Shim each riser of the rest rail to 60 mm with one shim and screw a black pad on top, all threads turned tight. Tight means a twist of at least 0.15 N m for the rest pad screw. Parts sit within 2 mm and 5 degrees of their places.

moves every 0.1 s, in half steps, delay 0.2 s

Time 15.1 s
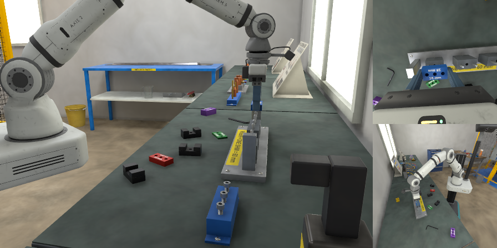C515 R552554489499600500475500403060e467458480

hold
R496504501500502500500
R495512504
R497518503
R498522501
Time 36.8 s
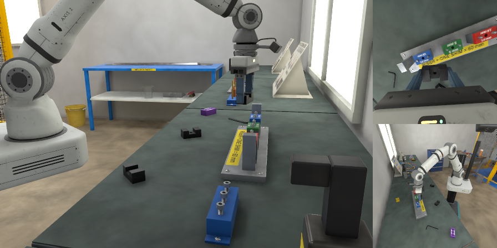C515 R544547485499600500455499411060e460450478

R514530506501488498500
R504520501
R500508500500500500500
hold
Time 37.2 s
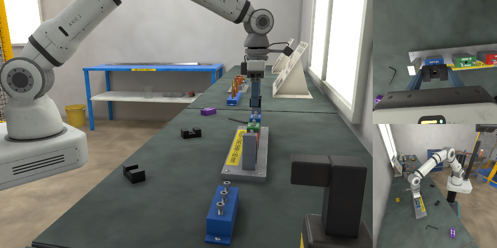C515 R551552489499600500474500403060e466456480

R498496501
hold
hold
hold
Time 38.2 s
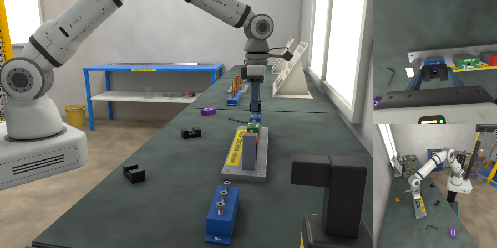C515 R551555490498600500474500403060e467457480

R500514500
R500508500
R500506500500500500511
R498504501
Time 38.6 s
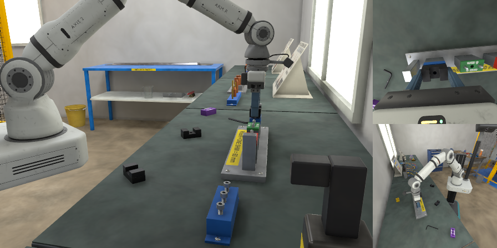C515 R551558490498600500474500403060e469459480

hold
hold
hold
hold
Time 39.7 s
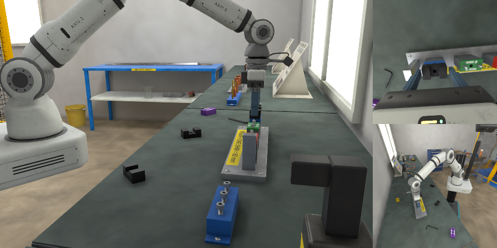C515 R551556489498600500474500403071e468458480

R451464512500526500500
R432496517500540500500
R414520520500552500500
R398538522500560500500
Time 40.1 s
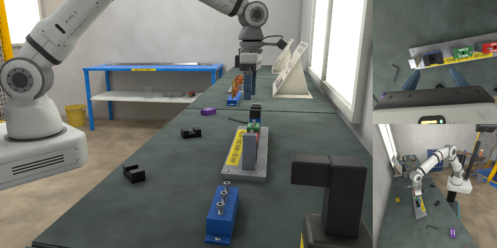C515 R546545491498600500463500407076e461451480

R392548524500564500500
R389552525500566500500
R391552524500564500500
R401552524500560500500
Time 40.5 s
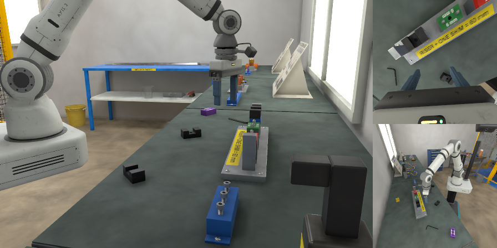C515 R529550495499600500435499424076e450442482

R414550520500552500500
R440542515502536499500
R465532508502522499500
R487518504
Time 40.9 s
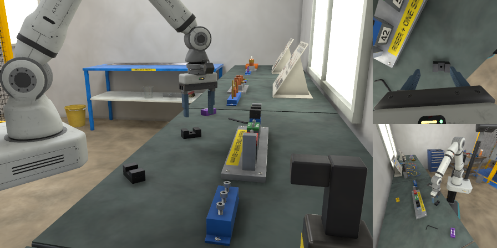C515 R507562500499600500407500463076e442437484

hold
R500500500
hold
hold
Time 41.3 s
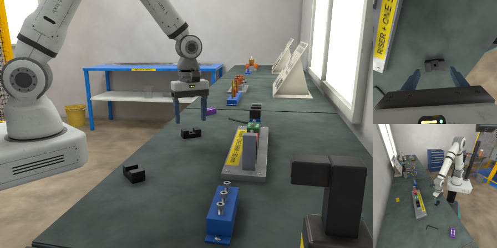C515 R502566501500600501404500472076e442437485

hold
R499518498
R499536498500498500500
R499548498
R500544500
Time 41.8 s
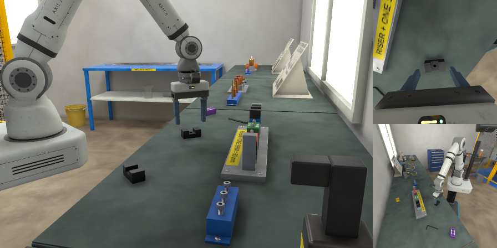C515 R502568501500600501404500472076e443438485

R500534500
R500522500500500500473
R500512500
R500506500
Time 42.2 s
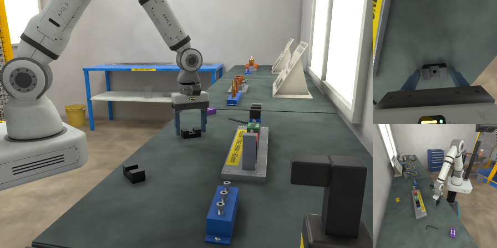C515 R502576501500600501404500471076e449442487

hold
hold
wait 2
R503486497500498500500
R508468492500494500500
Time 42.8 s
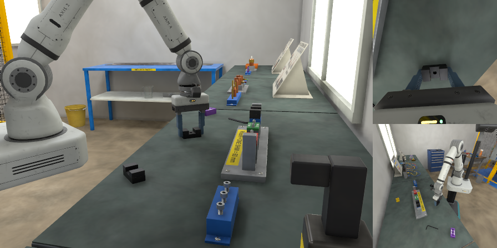C515 R502578501500600501404500471060e450443487

R525446478500482500500
R546432462500470500500
R568430446500456500500
R579432434500448500500
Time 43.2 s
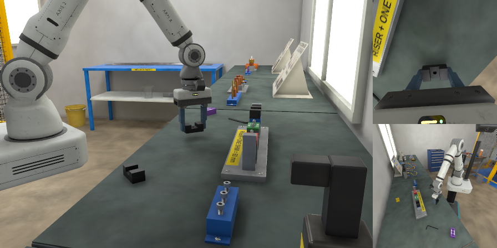C515 R505571498499600501407500463060e447441485

R586438430498444499500
R588440428498442499500
R588442430500440500500
R586444428500442500500
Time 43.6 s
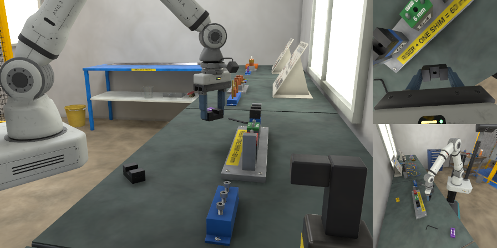C515 R521558485499600500426500433060e448440478

R581454434500446500500
R573468440499450498500
R557490453500460500500
R542512465499472498500
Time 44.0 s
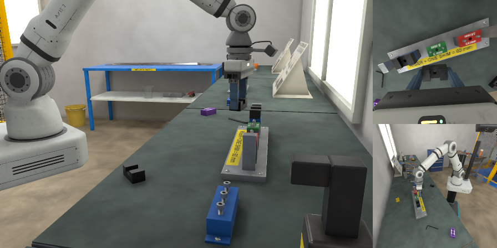C515 R538548472499600501457500410060e455445472

R524526481498484501500
R510530493
R502518499500498500500
hold
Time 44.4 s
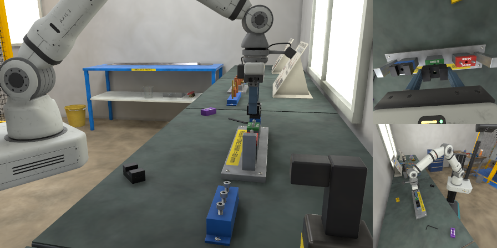C515 R545551465498600500474500403060e461451469

hold
hold
R500498500
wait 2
R498504501
R498510501
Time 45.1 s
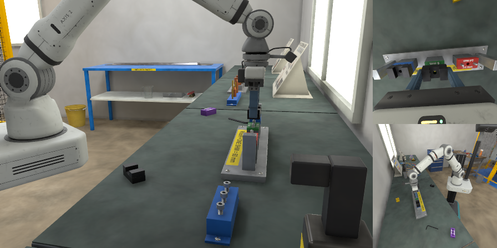C515 R545553465499600501474500403060e463452469

R498518501
R500520500
R498518501
R500514500
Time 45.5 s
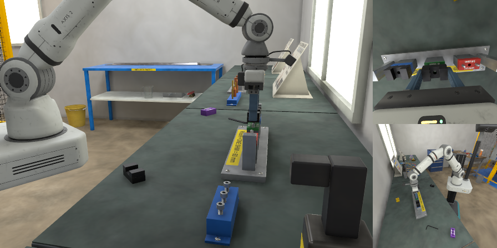C515 R545555465499600501474500403060e463452469

R500510500
R500508500500500500511
hold
hold
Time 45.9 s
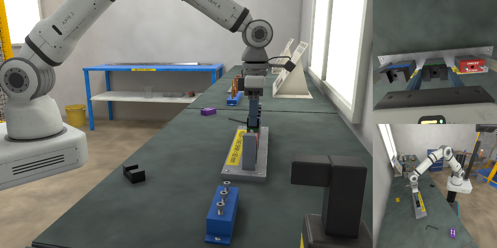C515 R545559465499600501474500403060e464454469

hold
hold
hold
R498482501
R498462499
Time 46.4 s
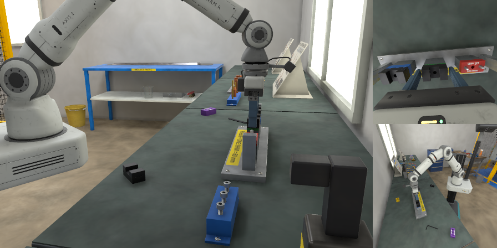C515 R545559465499600501474500403071e465454469

R488438495499498498500
R475428486500494500500
R456436477500488500500
R438454465500482500505
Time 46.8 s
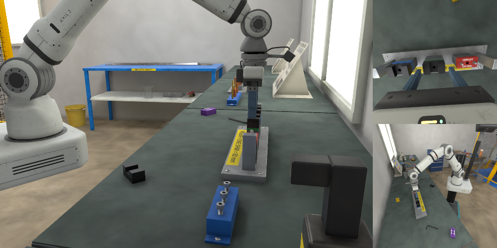C515 R544551465499600500475500403071e462451469

R415484455500474500500
R398504446500470500500
R388524440499468502500
R388532440499468502500
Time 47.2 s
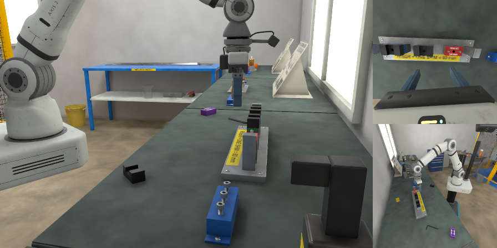C515 R530543458500600501489501401076e450441466

R388538440499466502500
R388538440500466500500
R388538440500466500500
R388538440500468500500
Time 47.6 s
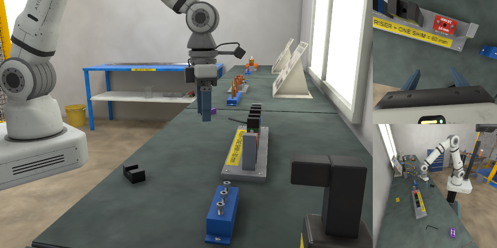C515 R507550446499600500512500401076e437434462

R388538440499468502500
R388538442499468502500
R398540448498470501500
R412538452498474501500
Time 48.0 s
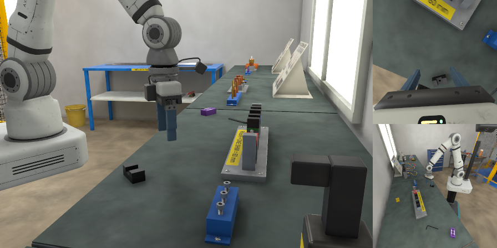C515 R484557434499600501534501406076e427430458

R436534466498482501500
R463528479499488502500
R485516490
R495506497
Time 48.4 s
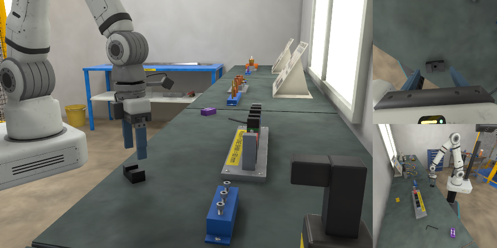C515 R468564426500600500549500413076e422429454

R500500500500500500500
hold
hold
hold
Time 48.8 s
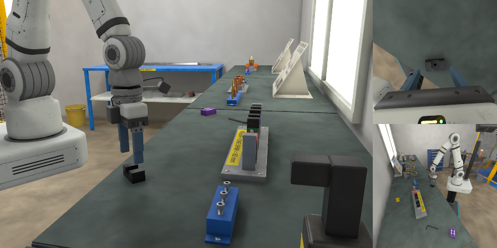C515 R467566426499600500550500414076e423430453

hold
R502520499
R504538499502500499500
R504550499
R504546499
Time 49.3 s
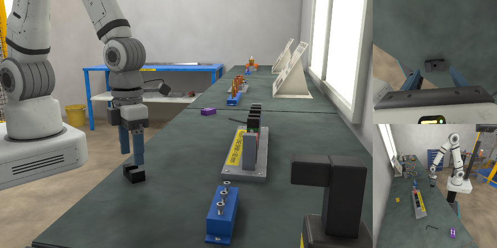C515 R467568426499600500550500414076e424430452

R501536502
R501524502500500500473
R500512500
R500506500
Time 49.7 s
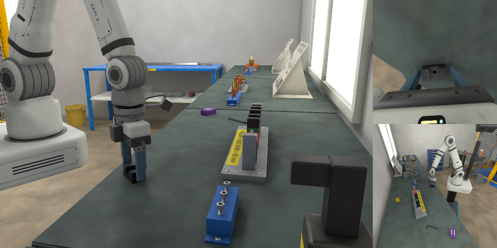C515 R468577426499600501550501414076e432434447

hold
hold
hold
hold
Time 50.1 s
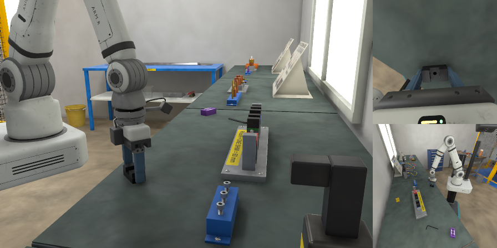C515 R468578426499600501550501414060e433435447

R504486501500502500500
R513468503500504500500
R538450508500512500500
R560438514500520500500
R589438521500528500500
R603442525500532500500
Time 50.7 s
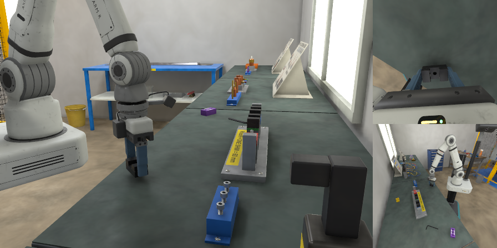C515 R471573426499600501547501412060e431433449

R611448527500534500500
R615450526499536498500
R615452526499536498500
R615452526499538498500
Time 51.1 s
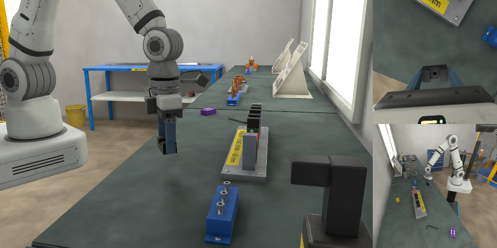C515 R490561431499600501528501404060e433433454

R613452526501538498500
R613454526501536498500
R609462526499534498500
R605476525500532500500
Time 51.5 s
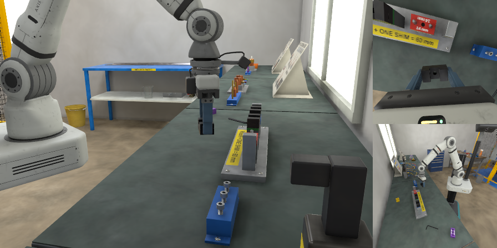C515 R514552435499600500502500400060e442438457

R585496520500526500500
R560514514499520498500
R533526507499512498500
R516526504
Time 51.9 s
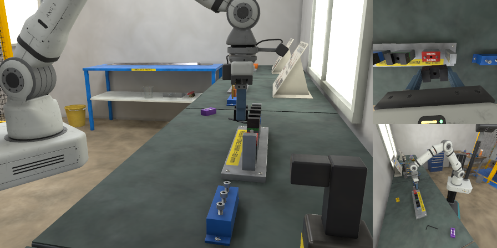C515 R534547440499600500480500402060e454445458

R504518499
hold
hold
hold
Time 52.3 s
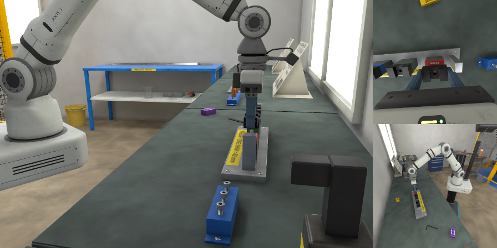C515 R539552441500600500475500403060e458449458

hold
R500506500
R501514502
R501520502500502500500
R500520500
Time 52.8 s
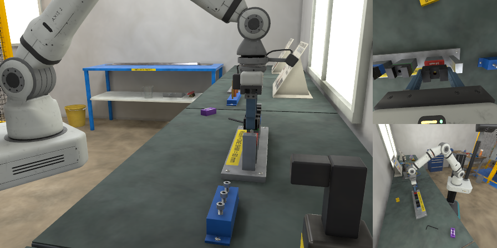C515 R539554441500600500475500403060e459449458

R498518499
R498516501
R498512501
R498508501500500500511
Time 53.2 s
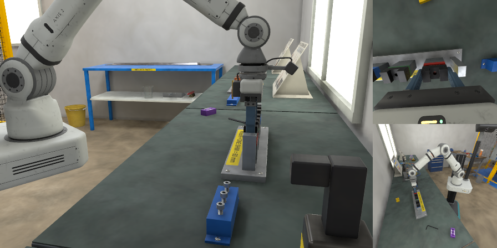C515 R539558441500600500474500403060e460451457

hold
hold
hold
R500500500
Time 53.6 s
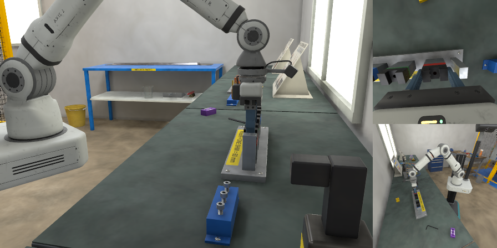C515 R539559441500600500474500403065e461451457

hold
hold
R500500500
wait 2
R500482500
R499460498
R495434489
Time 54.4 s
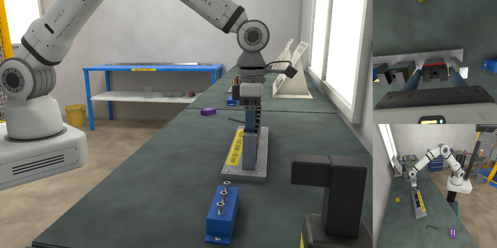C515 R539559441500600500474500403071e461452457

R489424476500500500460
R483432455501500502460
R476452436501500502460
R468482409500500500464
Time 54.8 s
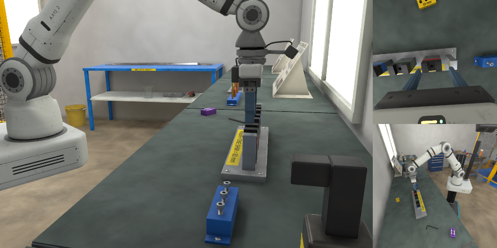C515 R538547438500600500474500403068e456448457

R461506390500500500500
R456524379
R457532377
R457534377
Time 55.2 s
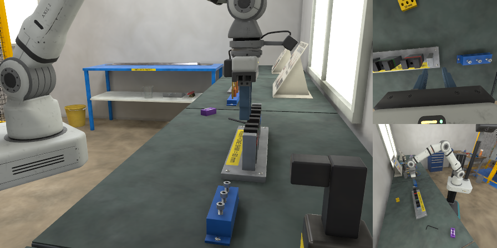C515 R531544419500600501474501403032e452445451

R457536377
R457536377498500501500
R456536379
R458536387
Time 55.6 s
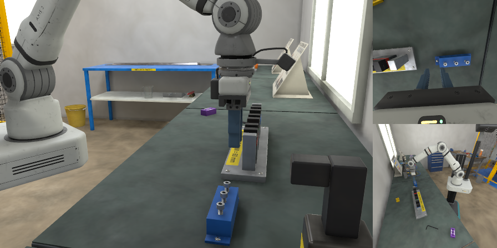C515 R522551395500600501474501403027e451449439

R464538402
R476534430
R486528458
R495514481
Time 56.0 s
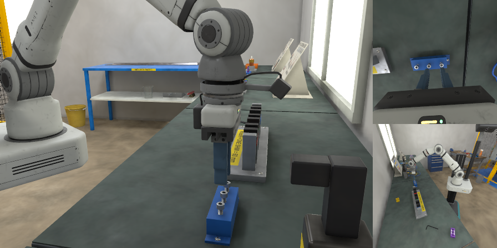C515 R514558374500600501474501403027e450455426

R498504494
hold
hold
hold
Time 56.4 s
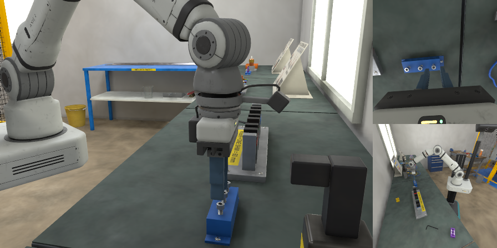C515 R513561370500600500474500403027e450458423

R502516501
R504530505502498499500
R504536505
R502526501500500500473
R500514500
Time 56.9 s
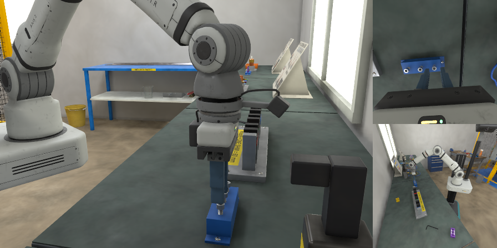C515 R513564370500600501475501403027e451459422

R500506500500500500500
hold
hold
hold
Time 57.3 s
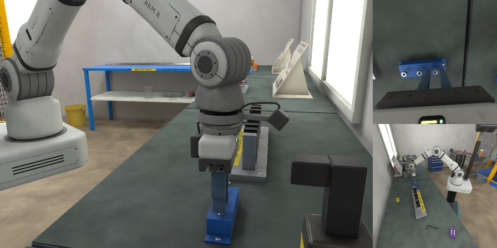C515 R513568371500600501475501403017e452460422

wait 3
R500484500
R500468500
R501454502
R502452506
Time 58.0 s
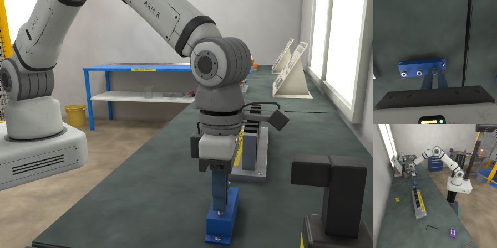C515 R513567371500600501475501403012e452460422

R506454523
R514456544
R525458574
R533462595
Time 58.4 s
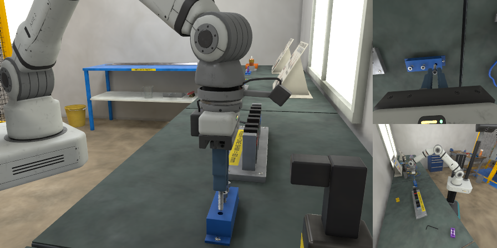C515 R514558372500600501475501403012e450456424

R538466608
R540468611
R540470613
R539472616
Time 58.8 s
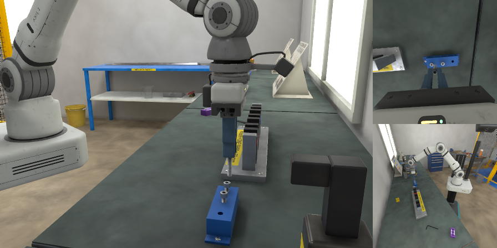C515 R520550389500600500475500403012e450450435

R541470615
R540470613
R540472613
R537478610
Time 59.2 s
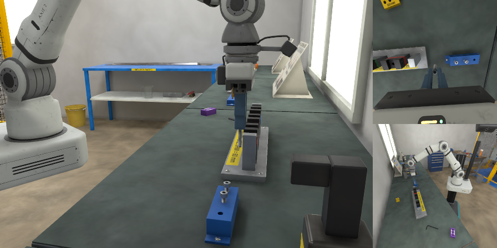C515 R528544412500600500475500403012e451446446

R534488599
R528498579
R518510551
R510516528
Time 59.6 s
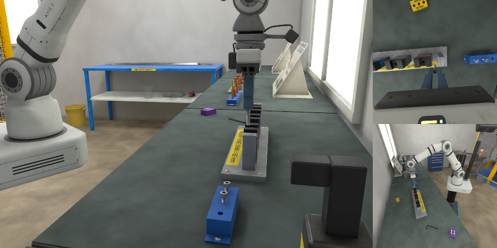C515 R536540434500600500475500403012e453445456

R503514512
hold
hold
R499498498
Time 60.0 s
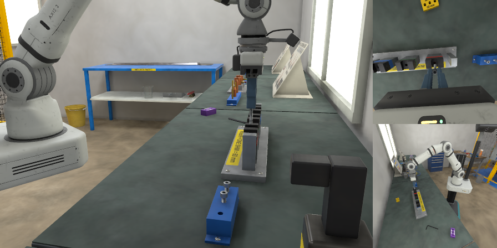C515 R539542441500600501475500403012e455446458

hold
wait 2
R500508500501500498500
R500516500503500497500
R500522500503500497500
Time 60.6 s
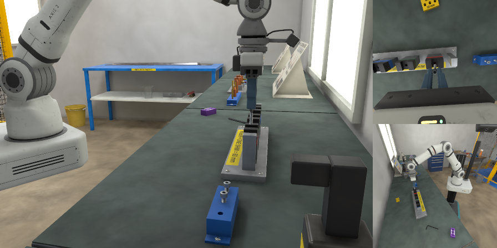C515 R539542441500600501475501403012e455446458

R502526499
R500528500
R500528500
R500528500
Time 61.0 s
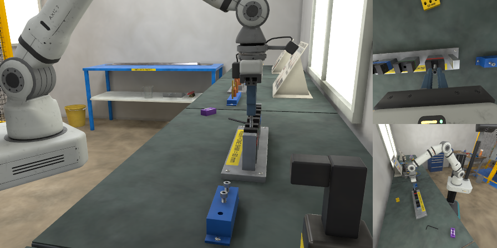C515 R539547441501600502475503403012e456447458

R500526500
R500520500
R500512500500500500510
hold
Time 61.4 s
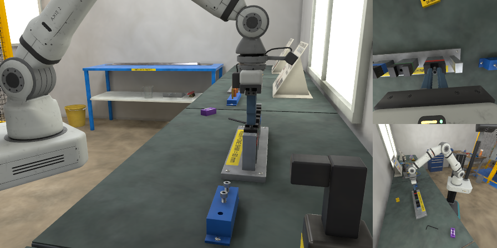C515 R539552441501600502475503403012e458449457

hold
hold
hold
hold
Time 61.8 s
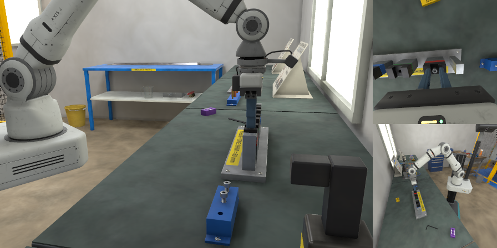C515 R539554441501600502475503403022e458449457

R499488498
R496476495
R492472477
R484478457500500500505
R474490428
